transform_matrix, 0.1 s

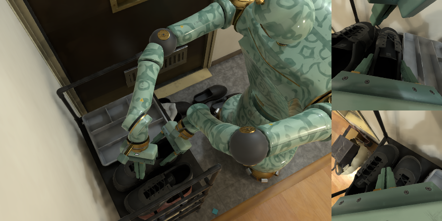R 731 76 728, 25 45 -86, 76 -64 -11, 3. L 641 23 683, 80 4 -60, 5 -100 0, 72. Camera 756 354 1680, -20 -42 -89, -89 46 -2
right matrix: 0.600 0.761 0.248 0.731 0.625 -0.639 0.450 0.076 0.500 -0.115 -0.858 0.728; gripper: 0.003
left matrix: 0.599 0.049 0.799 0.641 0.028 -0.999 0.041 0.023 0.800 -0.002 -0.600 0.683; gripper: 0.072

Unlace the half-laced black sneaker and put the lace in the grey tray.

right matrix: 0.543 0.768 0.338 0.744 0.632 -0.640 0.438 0.109 0.553 -0.024 -0.833 0.737; gripper: 0.018
left matrix: 0.625 0.041 0.780 0.640 0.026 -0.999 0.032 0.023 0.780 0.001 -0.626 0.670; gripper: 0.062
